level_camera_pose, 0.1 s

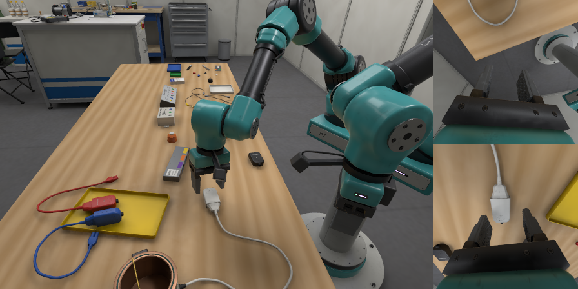R -15 464 507, -4 99 -13, -91 -9 -39, 60. L 239 354 309, -3 100 -3, 45 3 89, 48. Camera 1324, 1 55 83, 100 -2 0
R496616377496599487409491461060 L560588327497600497545503589048

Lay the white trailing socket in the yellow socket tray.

R497622377503598480404497473060 L560589327
